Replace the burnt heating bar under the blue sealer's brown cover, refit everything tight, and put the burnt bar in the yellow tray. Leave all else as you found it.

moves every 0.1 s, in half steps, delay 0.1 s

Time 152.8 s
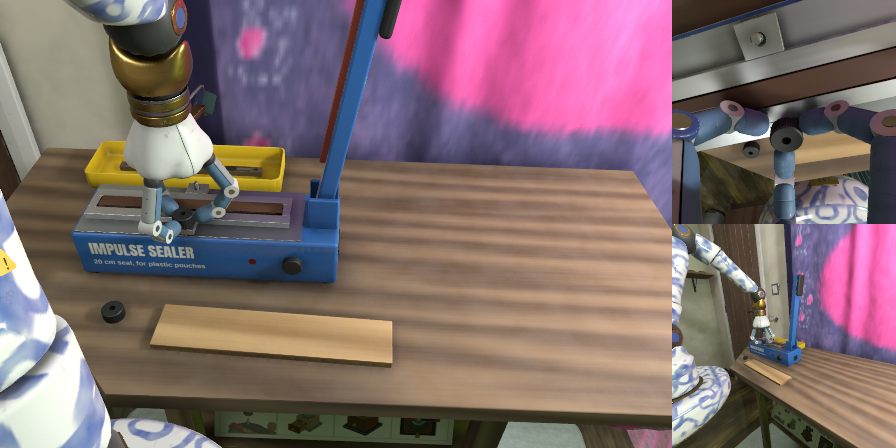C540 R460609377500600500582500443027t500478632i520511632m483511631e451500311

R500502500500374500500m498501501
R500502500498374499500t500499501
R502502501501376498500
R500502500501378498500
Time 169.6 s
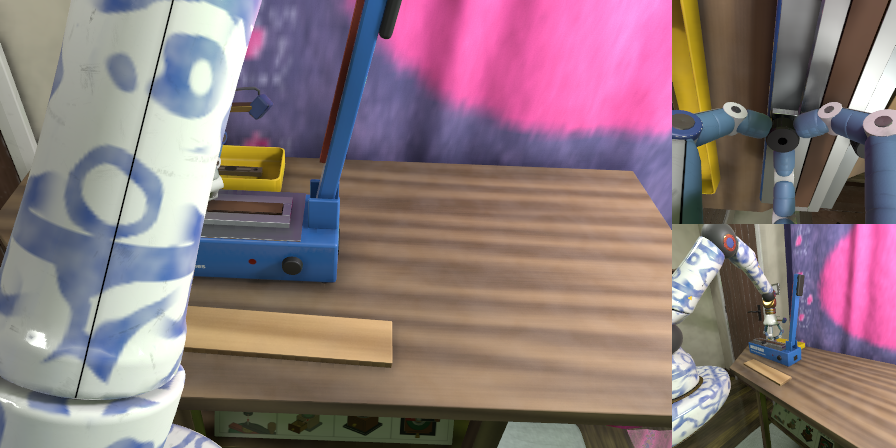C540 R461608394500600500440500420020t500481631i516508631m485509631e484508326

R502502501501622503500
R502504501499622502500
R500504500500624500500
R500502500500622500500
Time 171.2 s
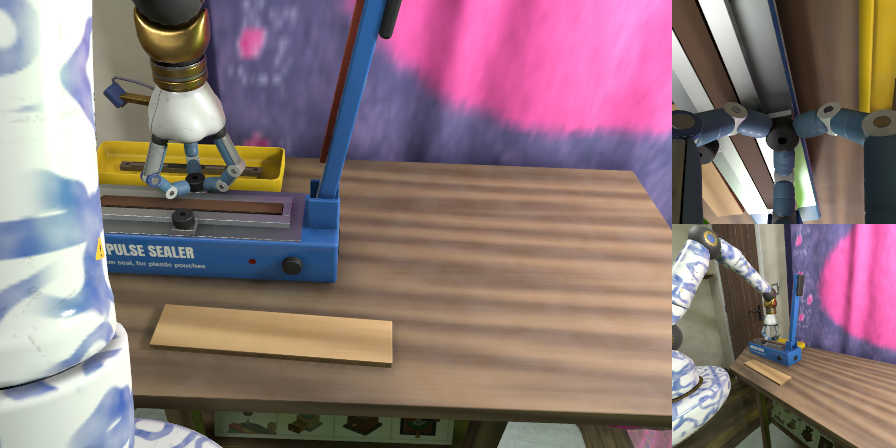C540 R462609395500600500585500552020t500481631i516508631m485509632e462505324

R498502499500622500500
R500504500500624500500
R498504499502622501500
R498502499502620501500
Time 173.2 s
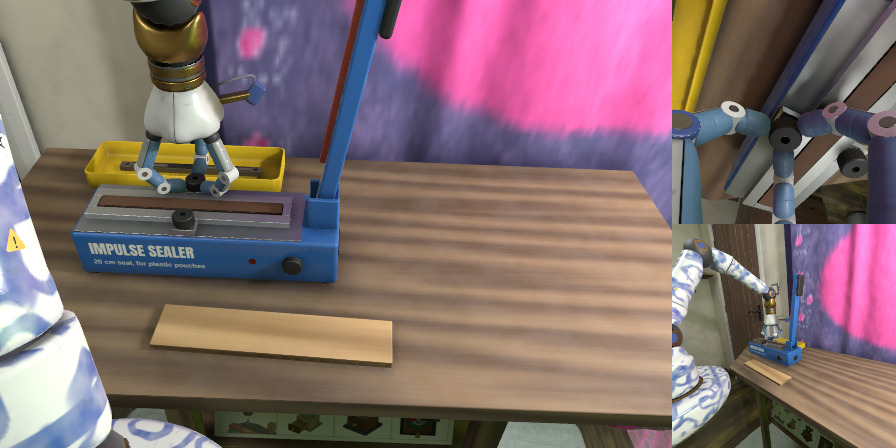C540 R461608395500600500506500400026t500478631i518511632m482510632e447508324

R501500498501390498500i501499499
R502500501501382498500
R500502500500378500500
R500502500500380500500m499501500
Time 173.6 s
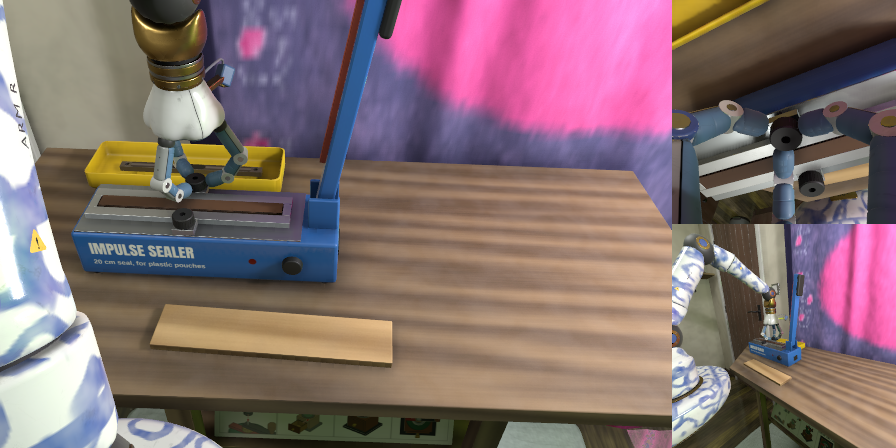C540 R461608395500600500575500433027t500478631i519510631m482510632e453506324

R501502498501380498500i500501501
R501502498501378498500m499501500
R500502500500378500500
R501502503500378500500t500500501i501500501
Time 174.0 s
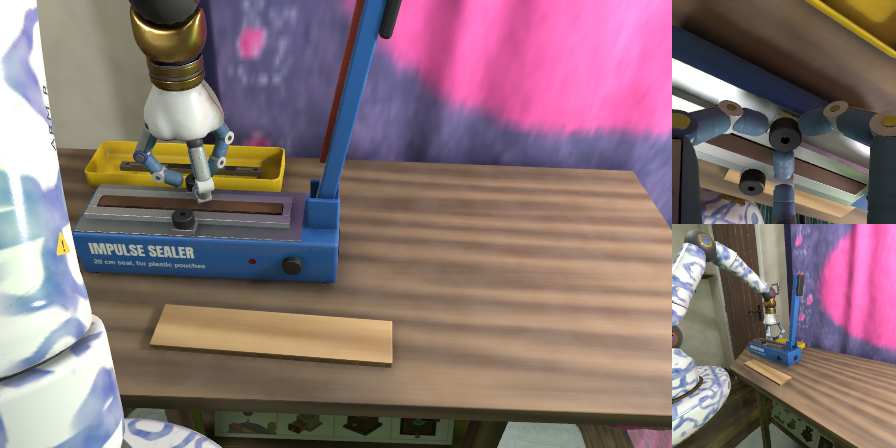C540 R461608395500600500599500514028t500478631i519511632m481511632e458505324

R502502501500380500500
R500502500499380497500
R500502500499380497500t500499500i500501500
R500502500500376500500
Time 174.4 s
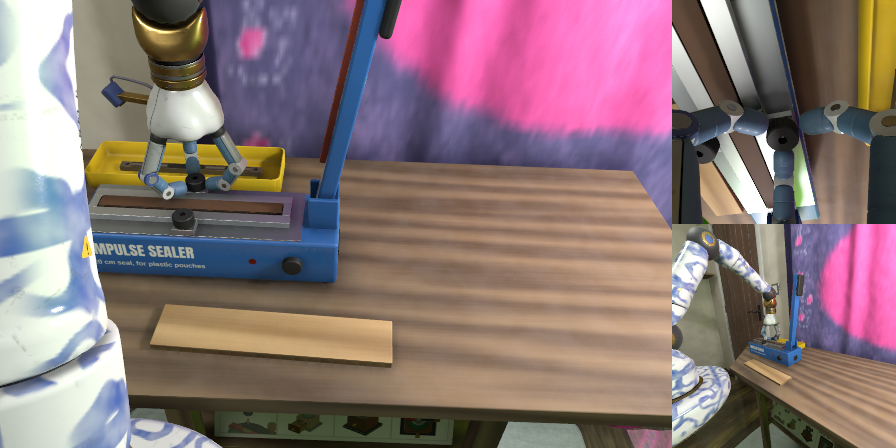C540 R461608395501600500554500584029t500478632i520511633m481511632e463505324

R501502498500378500500
R501502498500380500500
R500502500499380497500
R500502500499378497500
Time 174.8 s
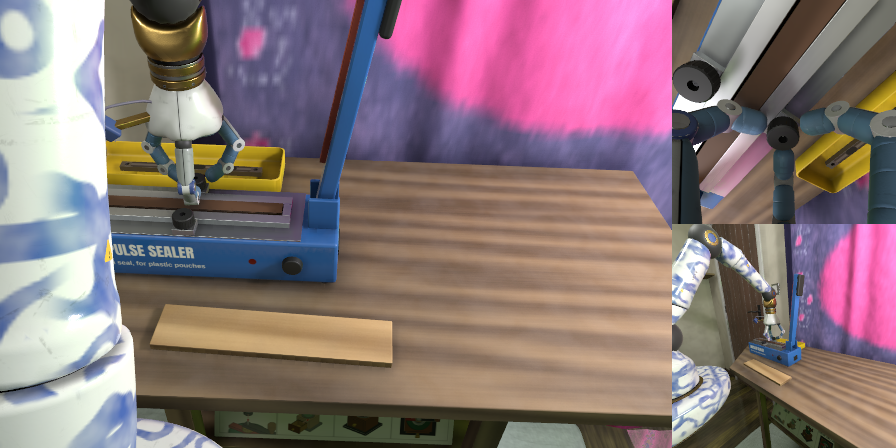C540 R461608395500600500470500595030t500477632i519512633m481511632e468505324

R500502500499378497500
R500502500500378500500
R500502500500378500500
R500502500498378499500
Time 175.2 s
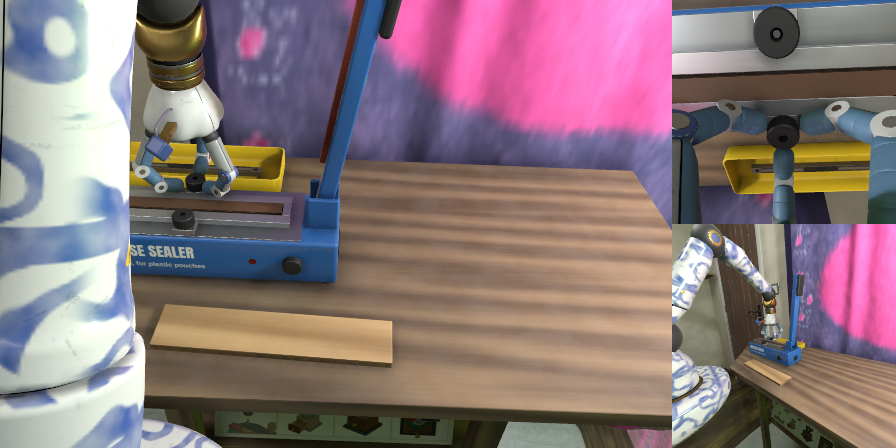C540 R461608395500600500408500538030t500477632i519512633m481511632e473505324

R500504500499380497500
R500504500499380497500
R501502498500380500500
R500502500500376500500
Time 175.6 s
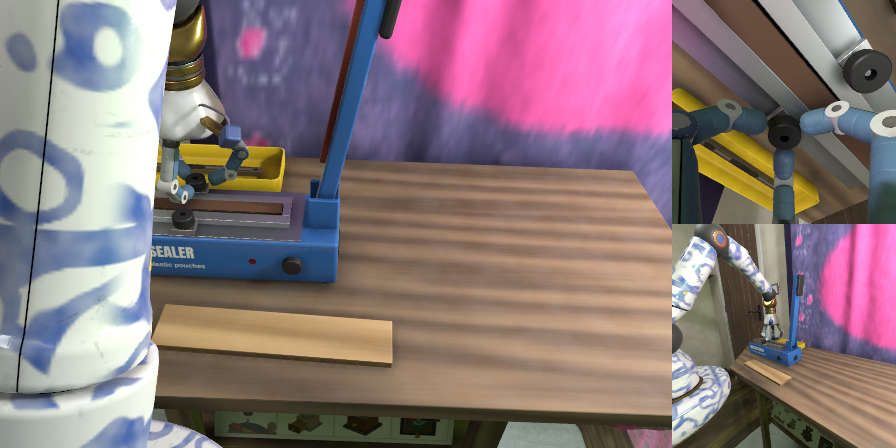C540 R461608395501600500411501455030t500477632i519512633m481511632e478507325

R500502500498378499500
R500504500499378497500
R501502498500382500500t500503500i498498500m502499500e537510501
R501502498500398500500t500505500i496497500m504498500
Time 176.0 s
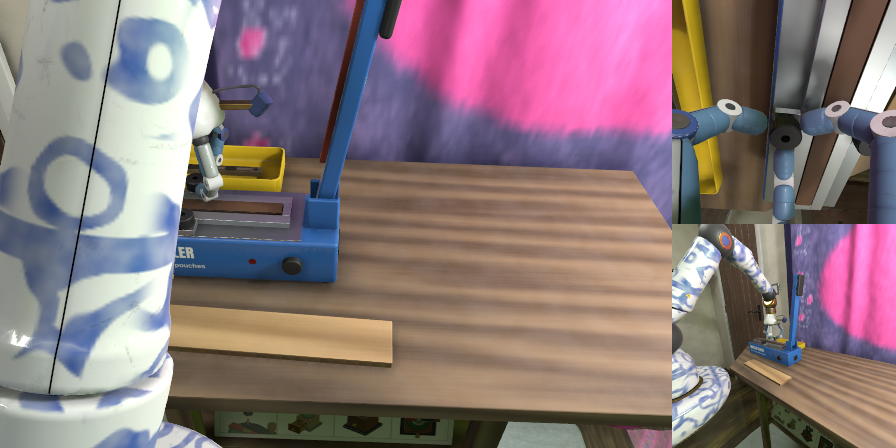C540 R461608395501600500467500406030t500477632i519512633m481511632e483508326

R500502500500420500500e532512501
R498504499500454500500t500501500i498499499m502499500
R500504500500484500500t500502498i495497496m504498497e518506501
R500502500500524500500t500504497i492495495m507496495
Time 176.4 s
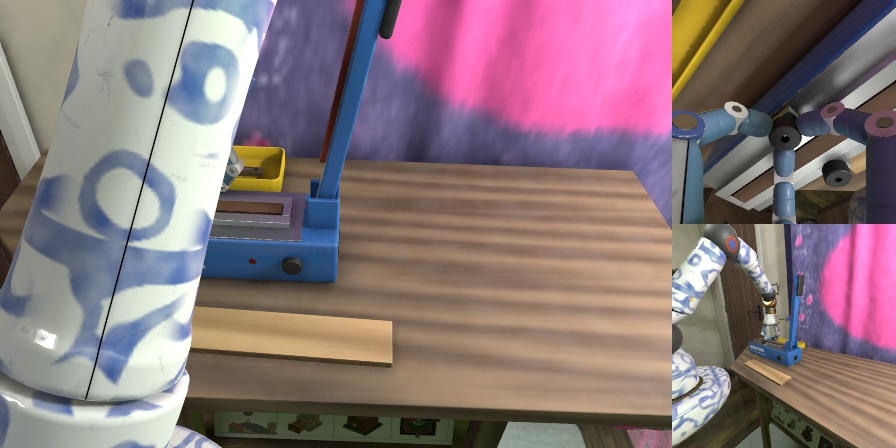C540 R461608395500600500525500403022t500481632i516510632m483509632e490511327

R500502500500558500500t500503498i495496496m505497496
R499500502500590500500i495497497m505497497
R499500502502612501500
R499500502502622501500t500504498i493497496m505497497
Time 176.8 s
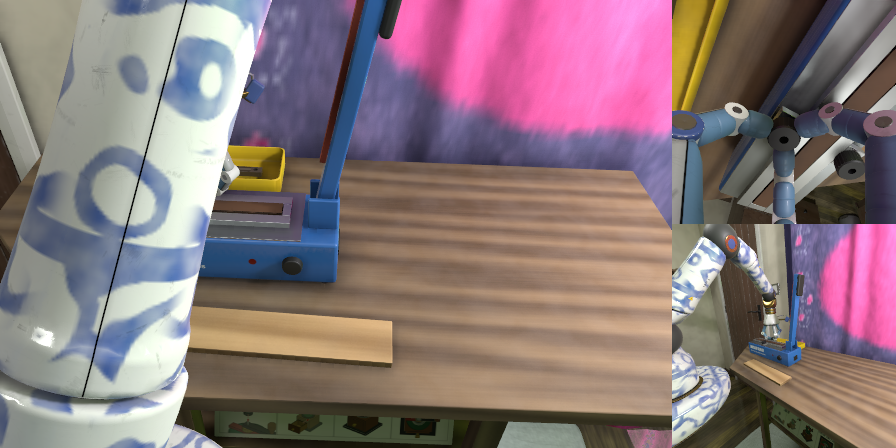C540 R461608395500600500479500402020t500482631i516509632m485509631e486509326

R500500500502622501500i492496495m506496496
R500500500501622503500
R500500500499624502500
R500500500500622500500m506496496
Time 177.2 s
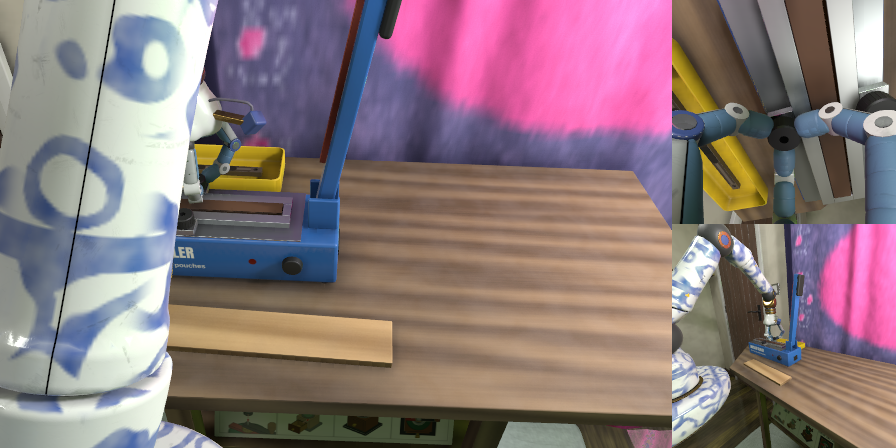C540 R461608395500600500411500454020t500482631i516509631m485509631e479507325

R500500500500622500500
R500500500502622501500t500505497
R500500500501622503500
R500500500501622503500
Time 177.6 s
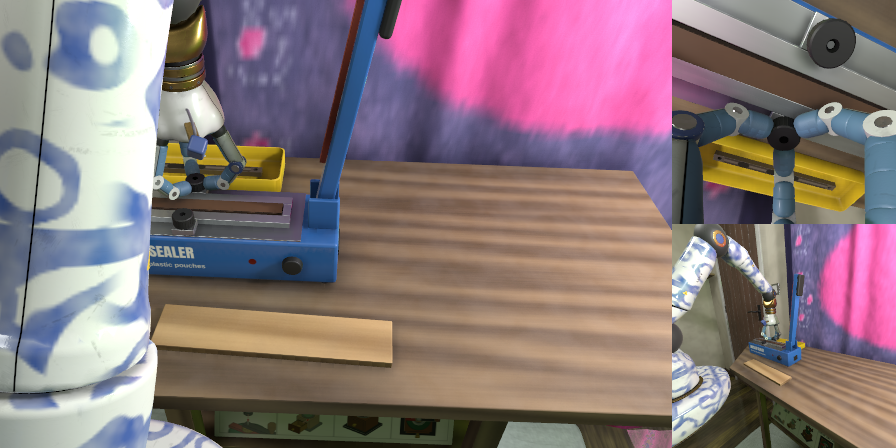C540 R461608395500600500408500539020t500482631i516508631m485509631e474506324

R500500500499622502500
R500500500500622500500
R499500502500620500500
R499500502502622501500
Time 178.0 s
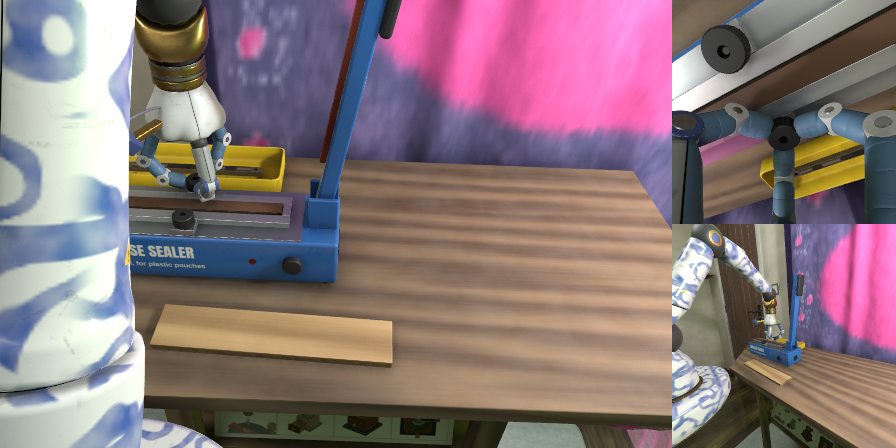C540 R461608395500600500471500596019t500482631i516508631m485509631e468505324

R499500502501622503500
R500500500501624503500
R497500501500624500500
R497500501500622500500
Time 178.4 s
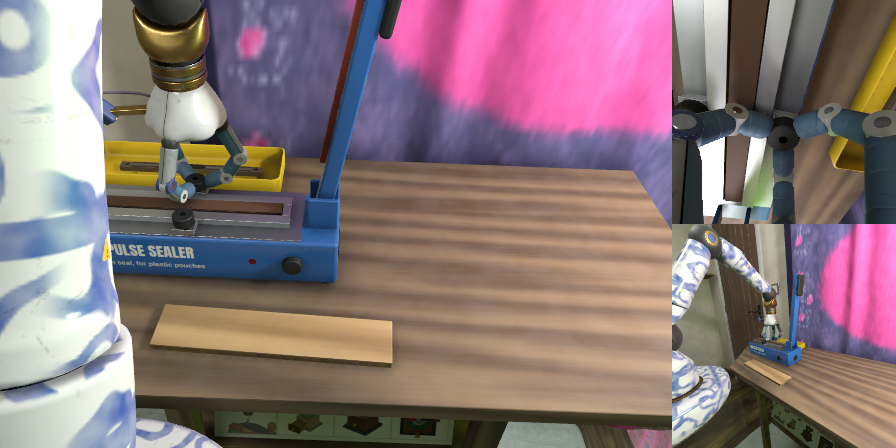C540 R461608395500600500555500583019t500482631i515508631m485508631e464505324

R499502502500620500500
R500500500501624503500i493497496m507495495
R499500502501624503500
R499502502500622500500
